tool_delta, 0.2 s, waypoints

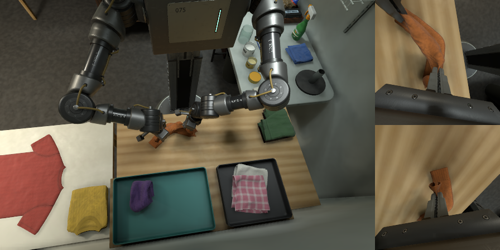R -95 949 331, 4 100 4, -77 0 64, 3. L 34 956 402, -31 95 8, 27 0 96, 3. Base. Camera 1831, 4 92 38, 100 -5 0

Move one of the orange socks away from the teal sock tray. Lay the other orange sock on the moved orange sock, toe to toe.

R492489493499500500497 L486502495500518498499 B500500500
